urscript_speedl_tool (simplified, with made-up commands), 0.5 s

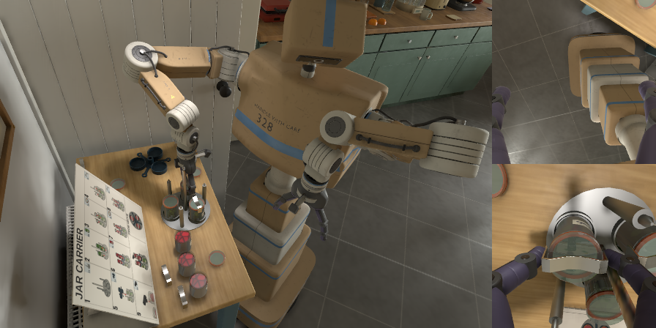R -123 866 757, 0 100 0, 46 0 -89, 53, tips 0 -35 145, 0 35 146. L 213 682 493, 0 100 0, -80 0 61, 126, tips 0 75 146, 0 -74 147. Base. Camera 955, 7 70 71, 99 -10 0

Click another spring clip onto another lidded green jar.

right: speedl(in_tool([0.001, 0.000, 0.019, 0.00, 0.00, 0.00]), a=5)
right: rq_move(179)
right: set_thumb([0.000, 0.000, 0.000])
right: set_index([0.000, 0.000, 0.000])
left: speedl(in_tool([-0.001, 0.000, 0.000, 0.00, 0.00, 0.00]), a=5)
left: rq_move(0)
left: set_thumb([0.000, 0.000, 0.000])
left: set_index([0.000, 0.000, 0.000])
set_base([0.000, 0.000, 0.000])
